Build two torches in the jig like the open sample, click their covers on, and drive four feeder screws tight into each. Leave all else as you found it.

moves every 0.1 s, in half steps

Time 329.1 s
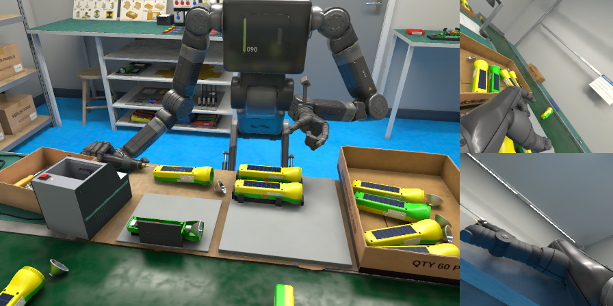C530 R397633467487503401501400497018t622501532i520537613m505531604r490535606l474547602e447620560 L548599449441505420419500559054t514501625i515406625m506456574r490460566l479461560e624612535

Ri500496494m500493489r504489487l508489492
Ri499497495m500496490r503490486l510490491
Ri499497495m501497490r502490486l513492490
Ri499497494m501497490r500491486l513494491
Ri500498495m501498491r498491485
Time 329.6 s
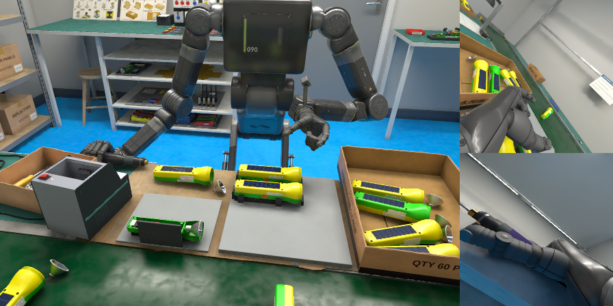C530 R397633466488503401503400497011t622501532i519531603m506524589r492526594l476536595e447620560 L549599449441505420419500559054t514501625i515406625m506456574r490460566l479461560e624612535

Ri500499495m500500494r496492485
Rt500499499i500499495r496493485
Rt500498499i500499495m500500496r498493486l511496493
Rt499497499i500499494m501500496r499495489l510496492
Rt498494499i500501496m500504498r501500494l509497492
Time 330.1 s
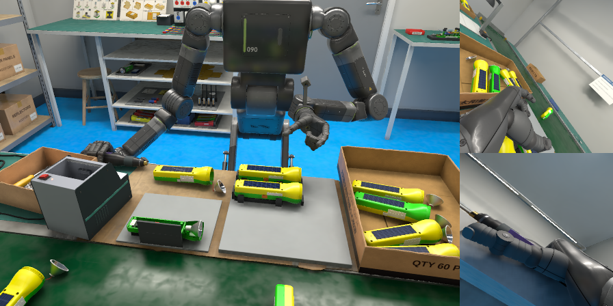C530 R397633467488503401502400496010t622502531i519530595m506525585r489523585l479533592e447620560 L548599449441505420419500559054t514501625i515406625m506456574r490460566l479461560e624612535

Rt498493499i500500494m500503496r503499491l510495490
Rt499496502i500500494r505499491l511494488
Rt499498504i500499494r505499489l511494488
Rt499500504i500500494r506499489l510494487
Rt500502502i500500494r504498488
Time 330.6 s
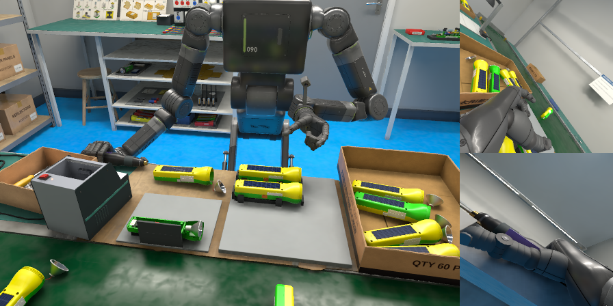C530 R397633467489504401502400496014t621500530i519530587m506527584r494525582l480531587e447620560 L548599449441505420419500559054t514501625i515406625m506456574r490460566l479461560e624612535

Rt502506498i500500494l510494487
Rt502507498i500500493
hold
hold
R502496508t498492507i500501494l508494488
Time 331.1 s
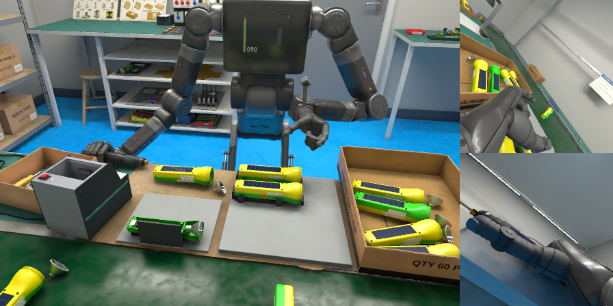C530 R397633467489504401504400496006t623508526i519531584m506527583r495524580l482530586e446619560 L548599449441505420419500559054t514501625i515406625m506456574r490460566l479461560e624612535

R502484508t496486512
R501474506t495485513
R502468504t496490507l507495489
Rt498498499l505495490
R502488499t501504496
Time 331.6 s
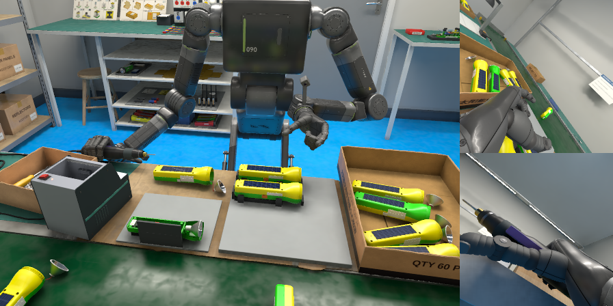C530 R397629468487503401500400497021t619494530i519532584m506528583r495524580l483529585e449620564 L548599449441505420419500559054t514501625i515406625m506456574r490460566l479461560e624612535

hold
R501494497
hold
Rt501501505i500500493m499502494r496501495l501500496
Rt502505500l501499495
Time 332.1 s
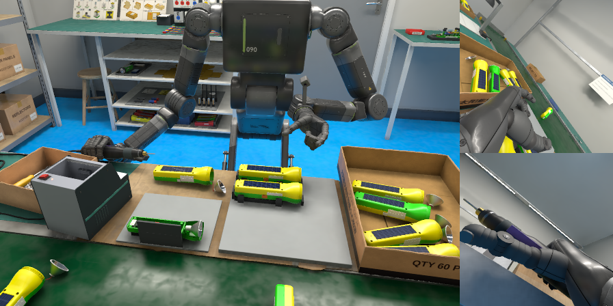C530 R397629468487502401499400498016t622500529i519532584m506529582r493525580l481529584e449620564 L548599449441505420419500559054t514501625i515406625m506456574r490460566l479461560e624612535

R502496499504500498500t502507498
Rt501506498r498500495l502498494
Rt500505498r498501495
Rt500502498r498501495
Rt500501495r498501495
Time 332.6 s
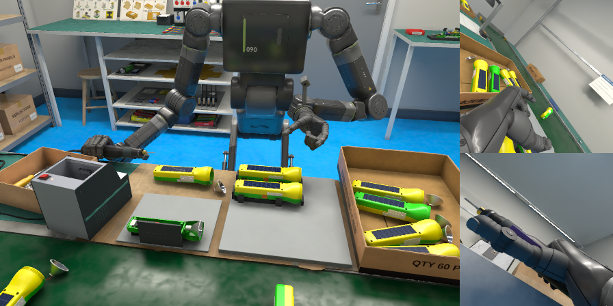C530 R397628468487503401499400497009t623508524i519533584m506530582r491526580l481529584e449620564 L548599449441505420419500559054t514501625i515406625m506456574r490460566l479461560e624612535

hold
hold
hold
R500468496504500503500t498490514
R497432488504500509500t495485521l501498495
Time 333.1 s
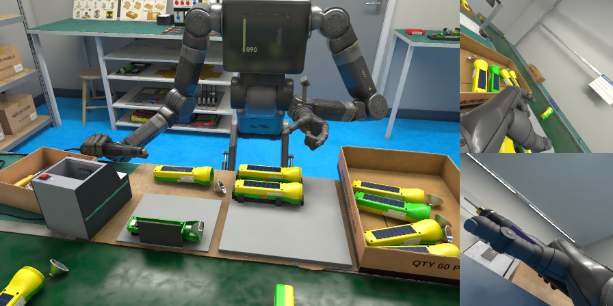C530 R396625467487503401501400497014t622503528i519533584m506530582r490526580l481530584e449620565 L548599449441505420419500559054t514501625i515406625m506456574r490460566l479461560e624612535

R490396469506496526500t494485521l500498495
R484378452509492542500t496492509e437476497
R484366441510490550500t501502495r499500494l500498495e417466488
R488362442512492554500t502504497r498500494e406456489
R503364445512492554500e405448491
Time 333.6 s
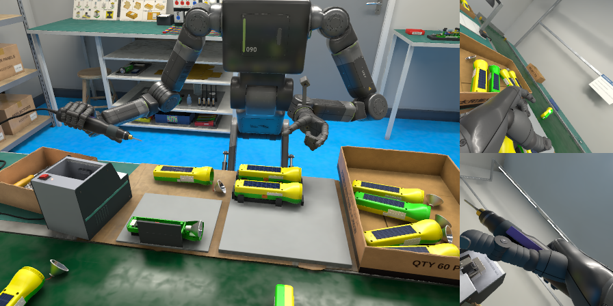C530 R393594455491506401539408491019t621498534i519534584m505530583r489527580l478530583e434614565 L548599449441505420419500559054t514501625i515406625m506456574r490460566l479461560e624612535

R517362448509492557500e404438488
R533364449510492564500t501505496r498500495l500498495
R549372448509492571500t501504497r498501495l499498495
R566388453509490580500t501504497r498501495l498498495
R581416462507490585500t501503496r498501495
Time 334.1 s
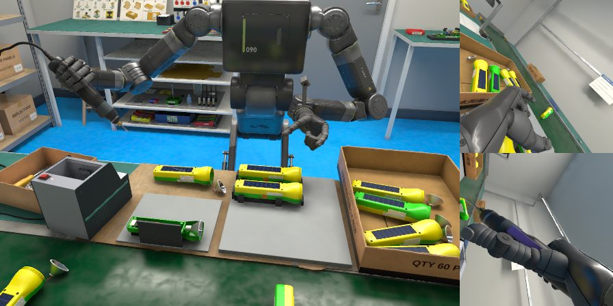C530 R404564442495508400585449491014t622503530i519534584m505530582r488528580l477530583e410594561 L548599449441505420419500559054t514501625i515406625m506456574r490460566l479461560e624612535

R594454474505488586500t500501495r498501495
R597486481504488584500t500501495r498501495
R576510469503488572500
R543520451502490552500e485464450
R509522438502494528500e502494435
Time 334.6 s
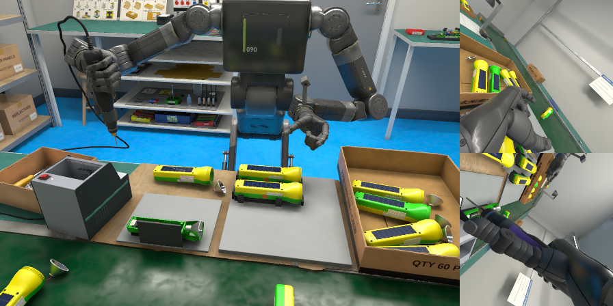C530 R422563433499507400600506499013t622505524i520534584m505531582r487528580l477530583e399577555 L548599449441505419419500559054t514501625i515406625m506456574r490460566l479461560e624612535

R492516442503496512500e510506440
R492508464e506502462 Le501498493
Re502498486
hold
R502496504
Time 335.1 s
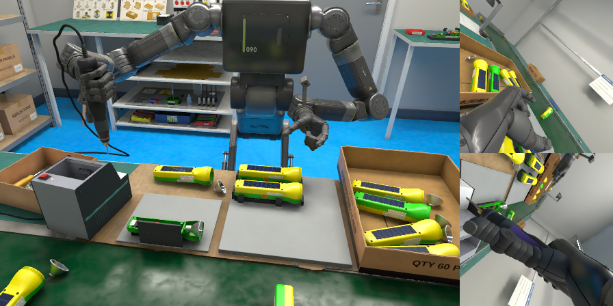C530 R421565427500507400600508500013t622505524i520534584m505531582r487528580l477530583e401578547 L548599449441505420419500559054t514501625i515406625m506456574r490460566l479461560e625611534

hold
R502496499
hold
L504500503
hold
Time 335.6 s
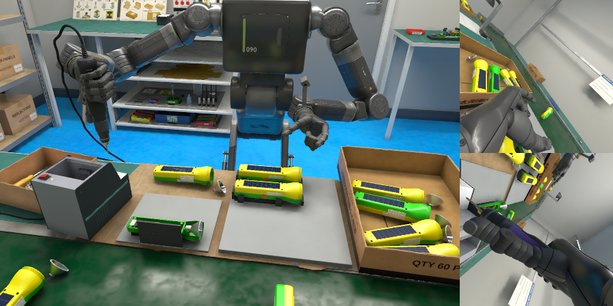C530 R421565426500507400600508500013t622505524i520534584m505531582r487528580l477530583e401578547 L548599449441505420419500559054t514501625i515406625m506456574r490460566l479461560e625611534

hold
hold
hold
hold
hold
